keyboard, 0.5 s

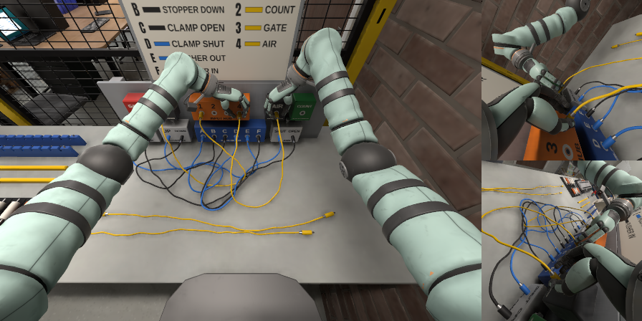R 122 363 477, 15 98 12, -99 16 -3, 20, tips 13 23 104, 20 55 105, 6 56 105. L -8 365 478, 25 96 15, -97 26 -2, 20, tips 13 -23 105, 21 -56 106, 6 -56 105. Base. Head 0 45. Camera 551, 0 79 62, 100 0 0

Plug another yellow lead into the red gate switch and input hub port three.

R> d29 r13 s51 i1 e16 j2 z3 index 0 -1 0 middle 0 -1 0 L> a49 r13 s51 k3 q16 j1 z3 index -1 1 0 middle -1 -1 0
